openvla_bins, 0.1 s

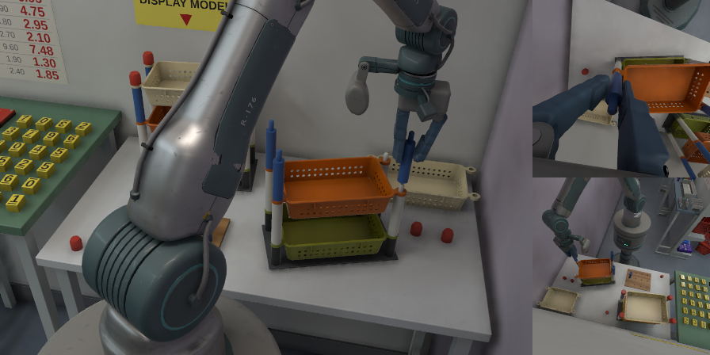R 255 -44 1065, -1 81 59, -98 -13 15, 19. Base. Camera 849, 1 -81 -59

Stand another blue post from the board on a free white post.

128 131 130 128 128 128 29 128 128 128
